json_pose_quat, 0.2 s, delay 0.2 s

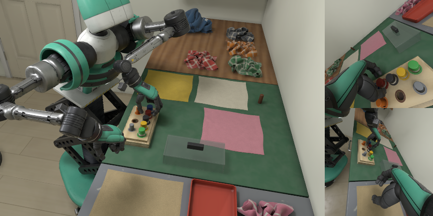R 447 -398 977, 0 1 -100, 24 97 1, 33, tips 15 23 125, 23 71 126, 6 71 125, -10 40 66, -21 39 59. L 386 -76 905, 0 0 -100, -90 -44 0, 39, tips 15 -20 124, 24 -73 125, 6 -73 125, -10 -40 65, -21 -39 59. Base. Camera 889 -875 1643, -38 70 -60, 86 51 5
{"right": {"position": [0.447, -0.398, 0.977], "rotation": [0.002, -0.120, -0.993, -0.004], "gripper": 0.033, "thumb": [0.015, 0.023, 0.125], "index": [0.023, 0.071, 0.126], "middle": [0.006, 0.071, 0.125], "ring": [-0.010, 0.040, 0.066], "little": [-0.021, 0.039, 0.059]}, "left": {"position": [0.386, -0.076, 0.905], "rotation": [0.000, 0.848, -0.530, -0.001], "gripper": 0.039, "thumb": [0.015, -0.020, 0.124], "index": [0.024, -0.073, 0.125], "middle": [0.006, -0.073, 0.125], "ring": [-0.010, -0.040, 0.065], "little": [-0.021, -0.039, 0.059]}, "base": [0.000, 0.000, 0.000]}

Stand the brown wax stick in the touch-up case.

{"right": {"position": [0.446, -0.398, 0.977], "ring": [-0.010, 0.041, 0.066], "little": [-0.021, 0.040, 0.059]}, "left": {"position": [0.392, -0.068, 0.940], "rotation": [0.000, 0.847, -0.532, -0.001], "thumb": [0.015, -0.019, 0.124], "index": [0.024, -0.074, 0.125], "middle": [0.006, -0.074, 0.125], "ring": [-0.010, -0.041, 0.066]}}
